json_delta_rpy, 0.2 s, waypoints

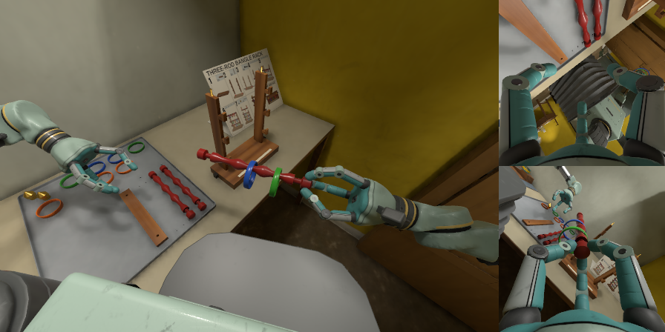R 342 -59 248, 16 99 4, 95 -16 26, 20, tips 0 -18 146, 15 9 146, -16 9 146. L 314 429 160, -11 -76 -64, 92 -33 24, 85, tips 0 51 147, 44 -25 146, -44 -25 147. Base. Head 12 48. Camera 101 18 552, 65 14 -75, 21 -98 0

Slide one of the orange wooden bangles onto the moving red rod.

{"right": {"position": {"x": -0.1, "y": 0.0, "z": 0.3}, "rotation": {"roll": 0.2, "pitch": 0.0, "yaw": 0.0}, "grip": 0.03, "thumb": {"thumb_x": 0.0, "thumb_y": 15.4, "thumb_z": -7.9}, "index": {"index_x": -22.0, "index_y": -11.0, "index_z": -13.9}, "middle": {"middle_x": 20.0, "middle_y": -12.1, "middle_z": -12.0}}, "left": {"position": {"x": -15.6, "y": 73.2, "z": -10.4}, "rotation": {"roll": 19.3, "pitch": -3.4, "yaw": -3.6}, "thumb": {"thumb_x": 0.0, "thumb_y": 0.2, "thumb_z": 0.0}, "index": {"index_x": -0.4, "index_y": -0.3, "index_z": 0.0}, "middle": {"middle_x": -0.3, "middle_y": -0.1, "middle_z": 0.0}}, "base": {"forward": 0.0, "left": -0.2, "turn_left": 0.0}, "head": {"pan": -0.1, "tilt": 0.0}}
